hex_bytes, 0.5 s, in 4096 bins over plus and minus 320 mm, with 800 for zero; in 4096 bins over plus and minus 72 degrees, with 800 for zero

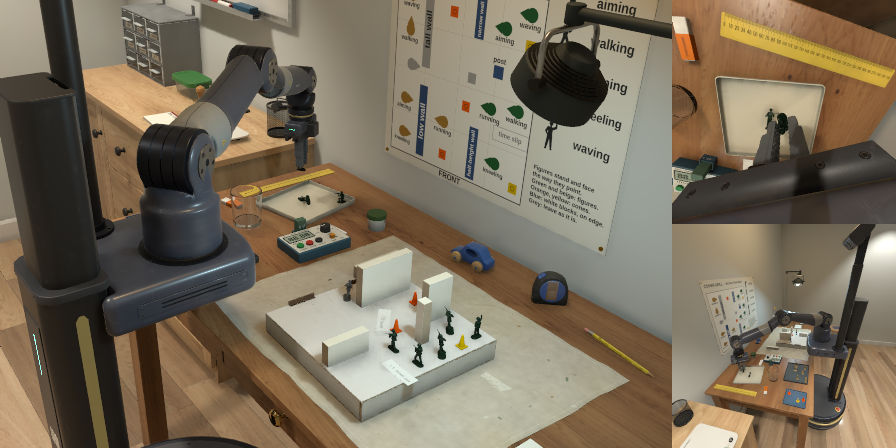R -81 755 1857, 1 100 -1, 35 1 94, 14. Base. Camera 861, 1 45 89, 100 -2 0

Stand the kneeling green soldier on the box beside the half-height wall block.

71166F6A47FF80084CE0F800800800
